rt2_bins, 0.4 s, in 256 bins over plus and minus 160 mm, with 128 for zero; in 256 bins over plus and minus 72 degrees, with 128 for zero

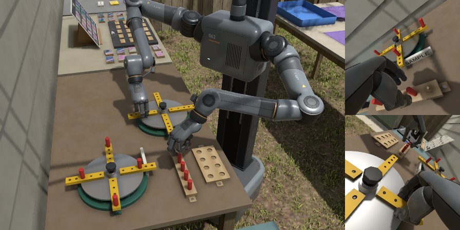R 468 -180 56, -1 2 -100, 59 80 1, 21, tips 17 26 123, 25 63 125, 6 63 124, -13 42 57. L 577 114 85, 0 0 -100, -94 34 0, 34, tips 16 -22 124, 26 -72 125, 6 -72 125, -13 -40 66. Base. Camera 1271 654 871, -62 -52 -58, -64 77 0

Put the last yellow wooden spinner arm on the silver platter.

0 128 128 127 128 128 128 196 126 112 132 129 138 131 128 135 130 128 128 128 129 126 106 129 129 128 207 128 121 128 127 136 128 128 134 128 128 128 128 128 128 128
